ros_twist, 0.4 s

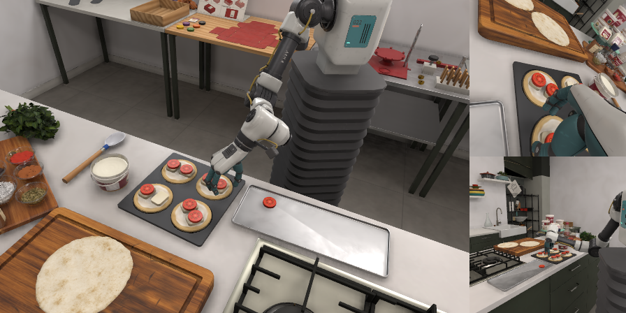R 459 -488 65, 1 0 -100, 34 -94 0, 52, tips 15 13 124, 24 80 126, 7 80 125, -10 40 66, -21 39 59. Base. Camera 1139 -579 758, -76 12 -64, 11 99 6

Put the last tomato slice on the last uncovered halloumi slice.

twist: {linear: {x: 0.033, y: 0.222, z: -0.002}, angular: {x: 0.00, y: 0.00, z: -0.53}}
gripper: {position: 0.052}
thumb: {thumb_x: 0.000, thumb_y: 0.000, thumb_z: 0.000}
index: {index_x: 0.000, index_y: 0.000, index_z: 0.000}
middle: {middle_x: 0.000, middle_y: 0.000, middle_z: 0.000}
ring: {ring_x: 0.000, ring_y: 0.000, ring_z: 0.000}
little: {little_x: 0.000, little_y: 0.000, little_z: 0.000}
cmd_vel: {linear: {x: 0.000, y: 0.000}, angular: {z: 0.000}}
